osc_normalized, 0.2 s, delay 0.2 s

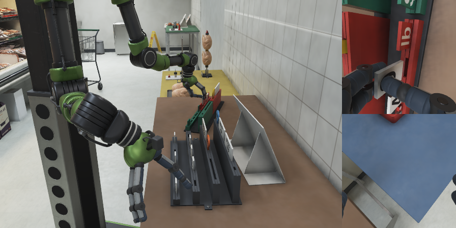R 493 -501 214, 51 -27 -81, -46 -89 0, 126, tips 0 -75 146, 12 74 147, -12 74 147. L 354 617 68, 56 -3 -83, -83 4 -56, 0, tips 0 -11 134, 12 -23 149, -12 -23 150. Base. Camera 666 -1011 622, -27 89 -37, 96 28 -2

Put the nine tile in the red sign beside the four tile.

[0.000, 0.000, 0.000, 0.000, 0.000, 0.000, -1.00, 0.000, 0.000, 0.000, 0.000, 0.000, 0.000, 0.000, 0.000, 0.000, 0.000, 0.000, -0.053, 0.013, 0.006, 0.000, 1.00, 0.000, 0.000, 0.000, 0.000, 0.000, 0.000, 0.000, 0.000, 0.000, 0.000, 0.000, 0.000]
